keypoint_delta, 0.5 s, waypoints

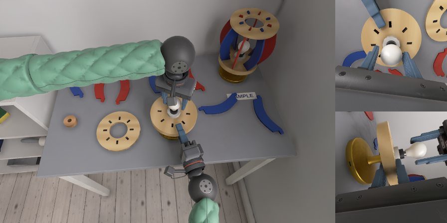R 41 610 285, -32 0 95, 0 -100 0, 22. L 24 535 346, 0 100 -1, -93 1 38, 54. Base. Camera 697, 0 86 51, 100 0 0

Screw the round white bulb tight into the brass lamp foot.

R500500500500481500500525501 L501500498509499430490500575 B500500500
